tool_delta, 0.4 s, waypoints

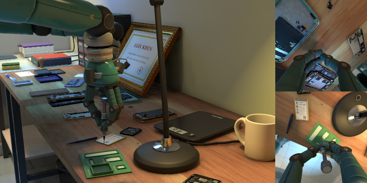R -89 288 860, 0 100 0, 84 0 -55, 4, tips 0 -10 145, 12 9 146, -12 13 146. L -137 353 1381, -20 95 -23, -34 -29 -90, 0, tips 0 6 145, 12 -4 146, -12 -3 146. Base. Camera 391, -1 25 97, 100 2 0

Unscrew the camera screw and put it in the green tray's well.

R459533500500500534496t500514493i500495498m500482492 L500500500t500498499i500502499m500502500 B500500500
